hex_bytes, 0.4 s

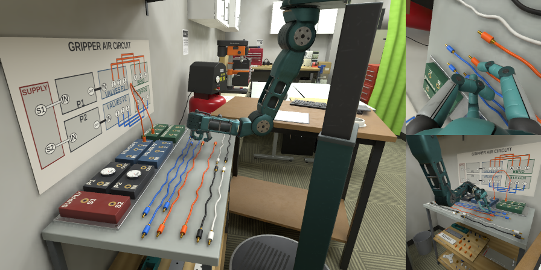R -1 437 1103, 6 80 59, -20 59 -78, 27, tips 0 29 107, 16 9 152, -16 9 152. Base. Camera 1350, 0 36 93, 100 0 0

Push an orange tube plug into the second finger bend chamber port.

7F984C8EC7B388575DD0E800800800800800800800800800800800800
